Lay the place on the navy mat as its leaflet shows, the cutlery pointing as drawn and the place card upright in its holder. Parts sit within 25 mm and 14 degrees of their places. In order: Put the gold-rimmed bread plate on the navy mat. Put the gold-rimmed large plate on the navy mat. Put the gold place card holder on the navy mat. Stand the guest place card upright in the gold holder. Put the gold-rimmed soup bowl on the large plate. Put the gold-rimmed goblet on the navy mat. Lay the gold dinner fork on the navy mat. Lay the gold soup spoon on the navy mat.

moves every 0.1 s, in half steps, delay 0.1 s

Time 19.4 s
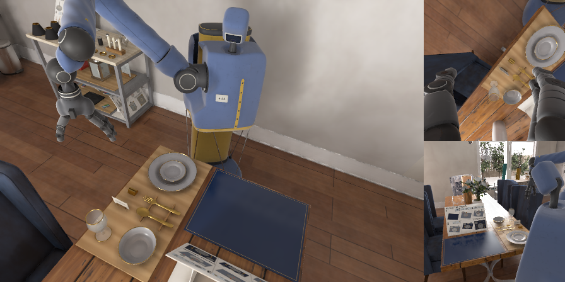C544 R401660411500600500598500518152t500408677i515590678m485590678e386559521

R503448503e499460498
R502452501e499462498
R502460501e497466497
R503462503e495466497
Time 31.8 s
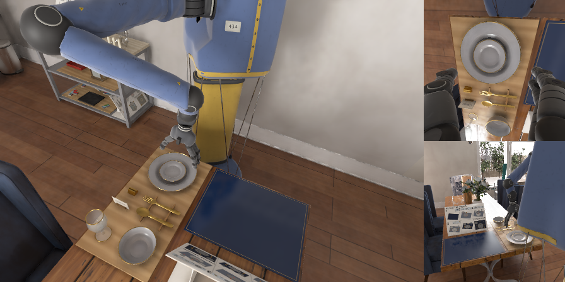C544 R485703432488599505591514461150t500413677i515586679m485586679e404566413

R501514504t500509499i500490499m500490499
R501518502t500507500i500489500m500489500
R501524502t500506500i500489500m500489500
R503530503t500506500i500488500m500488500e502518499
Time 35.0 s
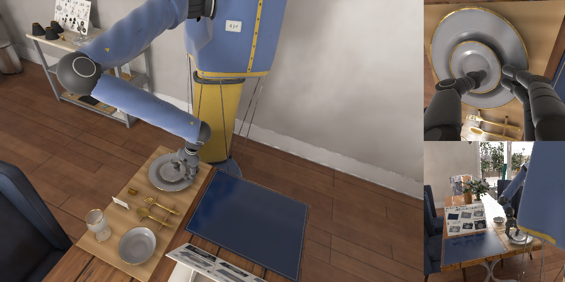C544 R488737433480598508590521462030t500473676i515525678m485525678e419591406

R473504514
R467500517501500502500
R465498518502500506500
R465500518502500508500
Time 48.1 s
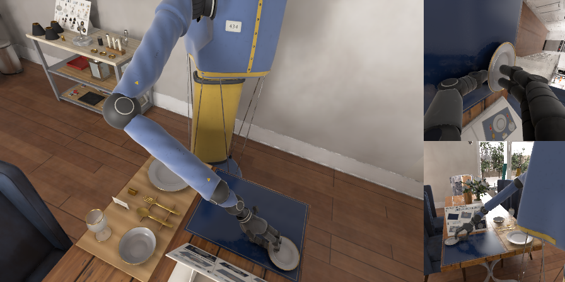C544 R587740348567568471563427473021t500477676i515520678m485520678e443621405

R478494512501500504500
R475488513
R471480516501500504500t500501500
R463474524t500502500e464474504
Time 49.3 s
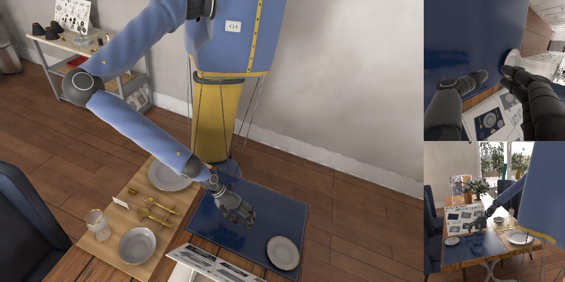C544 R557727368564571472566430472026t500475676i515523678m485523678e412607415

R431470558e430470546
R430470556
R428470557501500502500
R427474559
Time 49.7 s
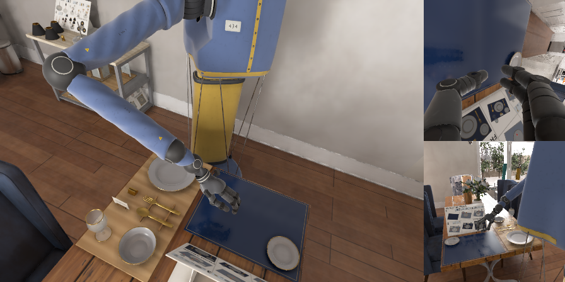C544 R541720380564572472566430472026t500475676i515523678m485523678e396601426

R427476559e432470562
R423480560e430468569
R425482560e436472571
R422486563
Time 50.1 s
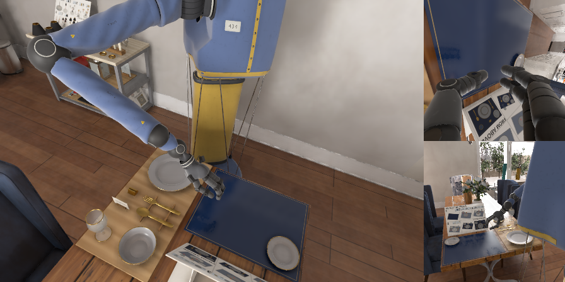C544 R524715392563572472566431472026t500475676i515523678m485523678e380595440

R420488563501498502500
R420494563
R420498565
R418502564502500501500
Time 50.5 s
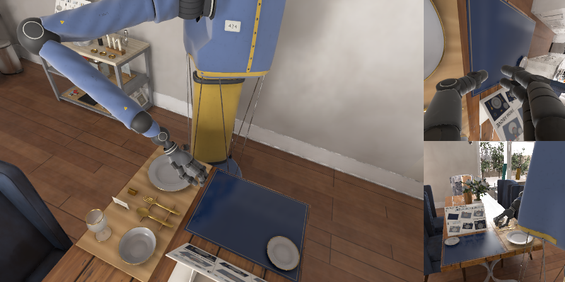C544 R507713406563573473567431472026t500475676i515523678m485523678e366589457

R418504566
R420508565
R418512566
R418514566
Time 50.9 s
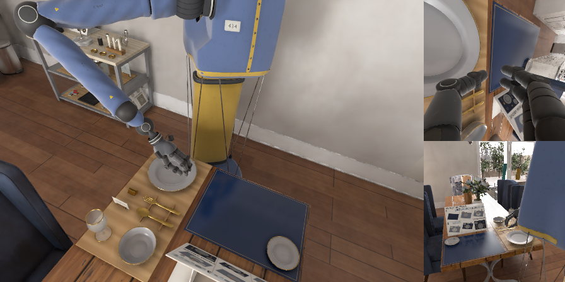C544 R488714420562573473568432471026t500475676i515523678m485523678e356583476

R418518564501500502500
R418520566
R422520563
R420520563
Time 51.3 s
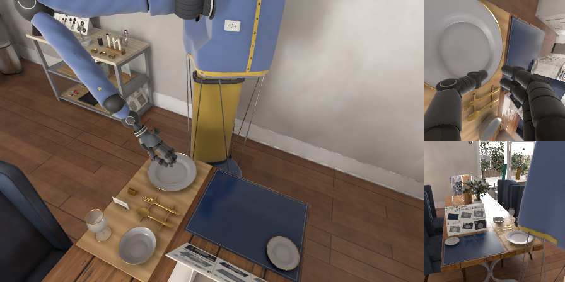C544 R470718433562574473568433471026t500475676i515523678m485523678e350576493

R420518563501500502500
R427516559
R437514552
R454512537
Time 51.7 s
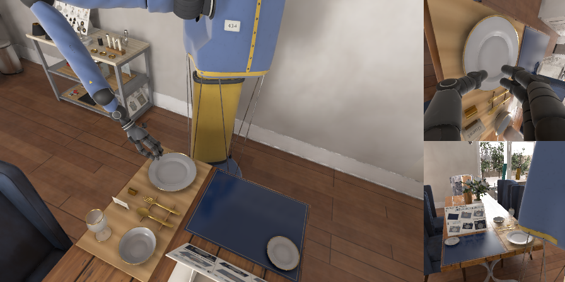C544 R452723447561574473568433471026t500475676i515523678m485523678e347569505

R471506524
R487502514
hold
hold
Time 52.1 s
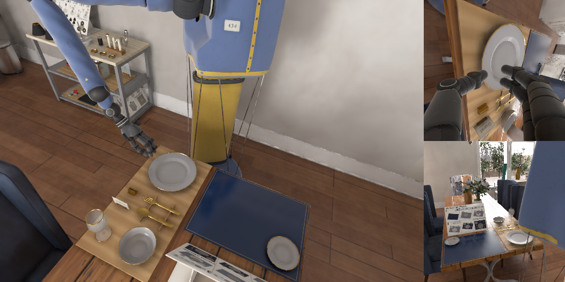C544 R445725452561574473568433471026t500475676i515523678m485523678e347566509

hold
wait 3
R502506501499500498500
R505518503499500496500
R507534502496500493500
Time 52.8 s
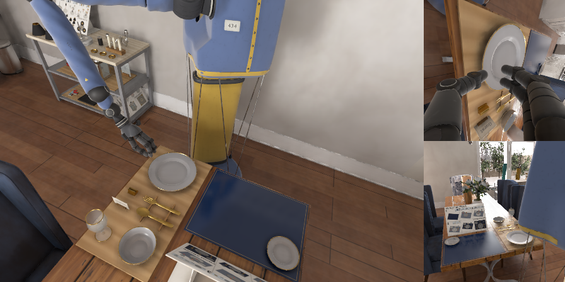C544 R445726452562574474568433471026t500475676i515523678m485523678e347567509

R508544500495500491500
R508546500496500493500
R510540499497500495500
R519522495
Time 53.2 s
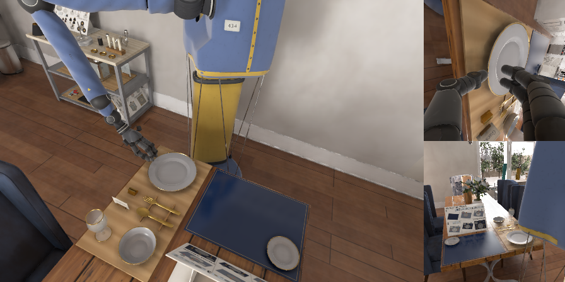C544 R446735452566570472564428473026t500475676i515523678m485523678e349574500

R527508493
R530500490
R530498490500500500500
R526498489t500501501
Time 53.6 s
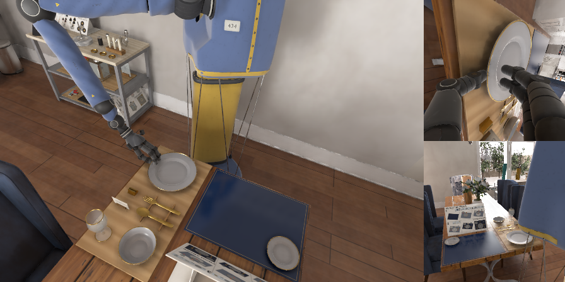C544 R451738450567569472563427473026t500475676i515523678m485523678e350579494

R522498490
R515498494
hold
hold
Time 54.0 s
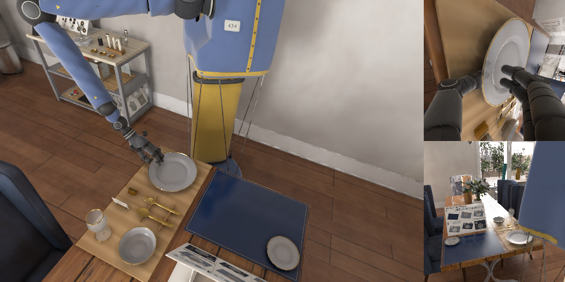C544 R454738448567569472563427473025t500476677i515523678m485523678e351581492

hold
Ri500499500
Ri500495500m500495500
hold
Ri500495500
Ri500495500m500495500
Ri500495500m500495500
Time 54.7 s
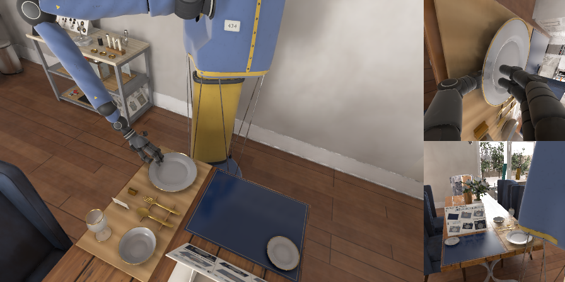C544 R454738448567569472563427473020t500476677i515519678m485519678e351581492

Ri500495500m500495500
Ri500494500m500495500
Ri500494500m500495500
Ri500494500m500495500
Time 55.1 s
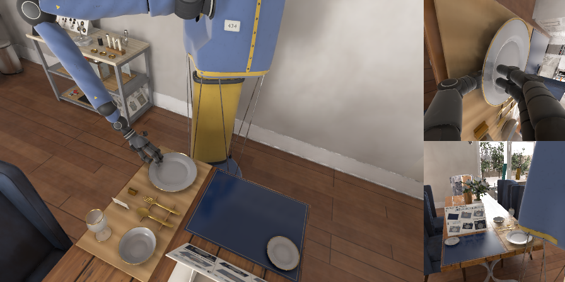C544 R454738448567569472563427473015t500476677i515513678m485513678e351581492

Rm500495500
Rt500504499i500498499m500498499
Rt500514495i500492495m500493496
Rt500523490i500485492m500486492
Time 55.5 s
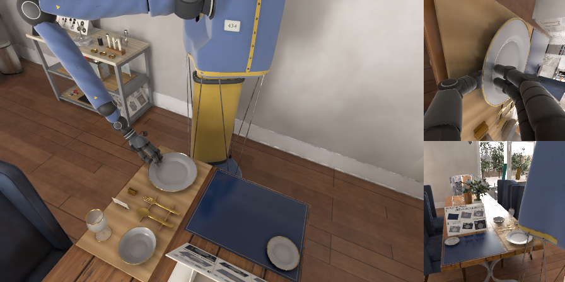C544 R454738448567569472563427473009t500476677i515507678m485508678e351581492

R504496501t500527487i500482490m500483491
Rt500524489
Ri500481490m500483492
hold
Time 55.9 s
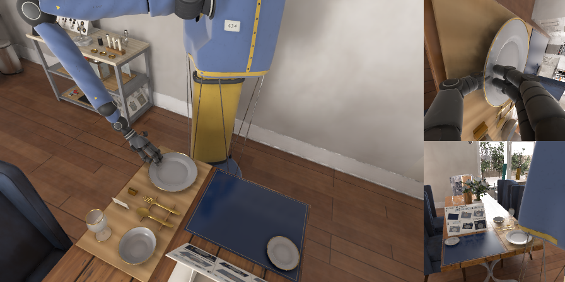C544 R455738448567568472563427473001t500481675i515506676m485505676e351581492

hold
R502494501499500498500
R502490501497500497500
R502482501496500493500
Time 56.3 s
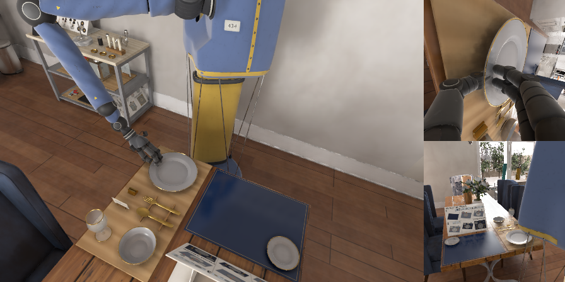C544 R455738448569567471561425474001t500482675i515505676m485505676e351581492

R502474501494500485500
R504468501490500480500
R506464500489500474500
R508458500485500469500i500480490m500482491
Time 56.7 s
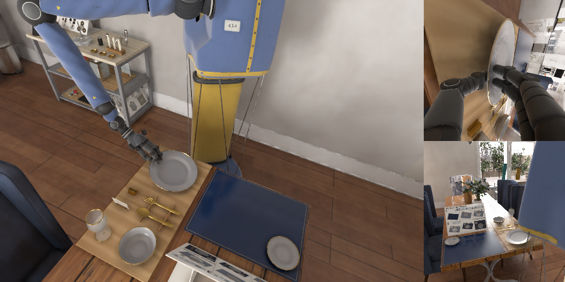C544 R456732448576556468551417478000t500484674i515505676m485505676e351581493

R510456499485500467500
R508456500485500467500
R511458501485500469500t500519492i500479489m500480489
R514464498488500472500
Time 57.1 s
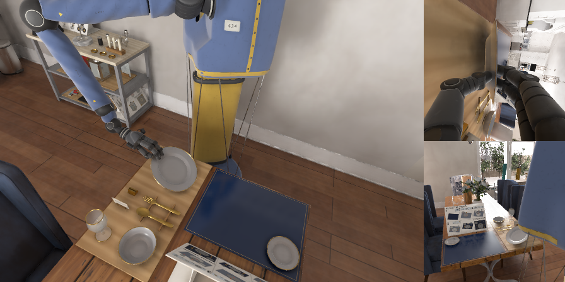C544 R458722447587532463530405487000t500485673i515506677m485506677e352585491

R523470494490500478500
R542476487491500482500t500518492i500478487m500478487
R560480477492502486500
R577484469495502489500
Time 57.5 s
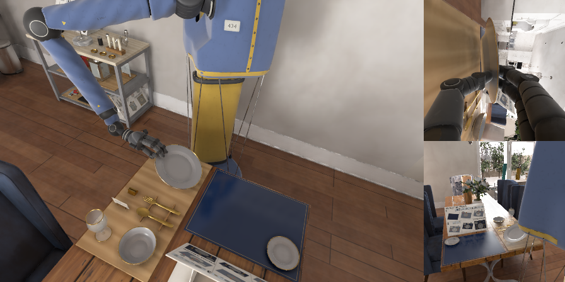C544 R464717444591518462517402493000t500485673i515506678m485507678e354592487

R584490467495500491500
R590494465
R592494465
R594494464t500518493i500478487m500477486
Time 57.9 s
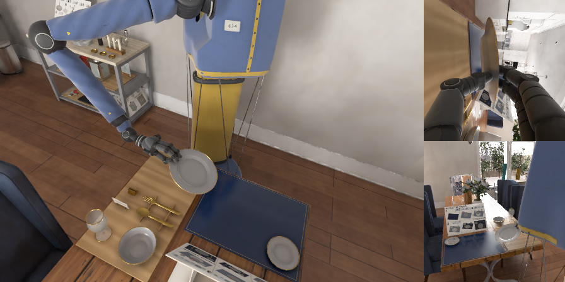C544 R483716437591514462513401495000t500485673i515506678m485507678e358601480

R595496462e534546451
R597496461e538546448
R601496458e540546450
R599496461e543546451
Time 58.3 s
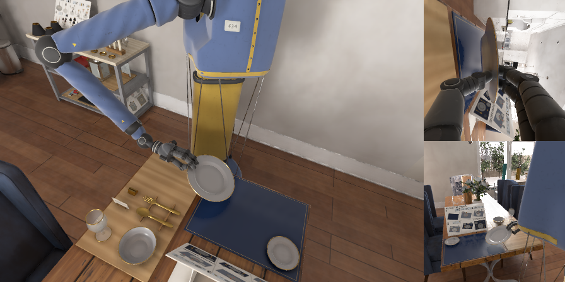C544 R504716428591513462513401495000t500485673i515506678m485507678e365610470

R599496461e547548452
R599496461t500517493m500476485e549548452
R601496460e553548450
R603496460e557548451
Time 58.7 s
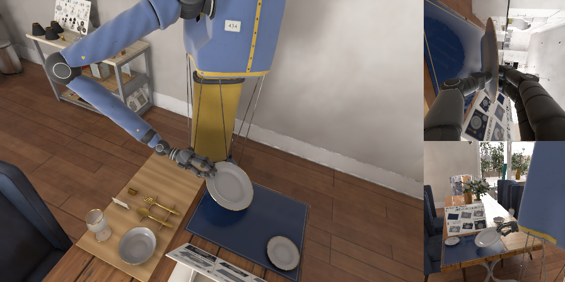C544 R526716419591514462513401495000t500485673i515506678m485507678e376619459

R599496461e560544453
R595500462500502500500e558540453
R590502463501502504500e556534456
R577506469503500505500t500516494i500477486e550524462
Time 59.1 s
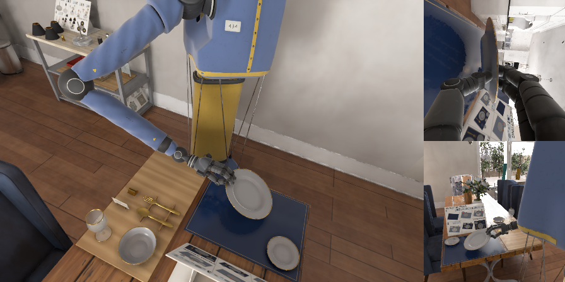C544 R548717410591515461514401494000t500485673i515506678m485507678e389629448

R558510478505500509500e537512469
R532516489506500513500e521500478
R512520497507500517500e507486481
R497528505510500522500
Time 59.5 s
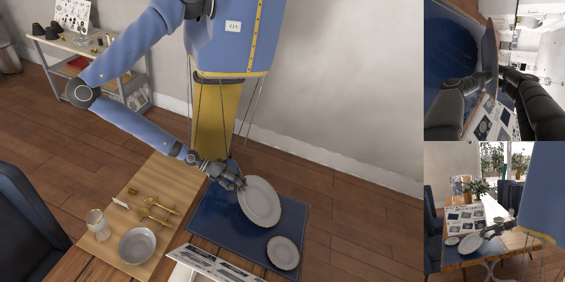C544 R558721405589525462523403490000t500485674i515505678m485507678e397631440

R493532506512500528500
R491536506513500532500
R493538504513500534500
R495538505515500533500e517470464
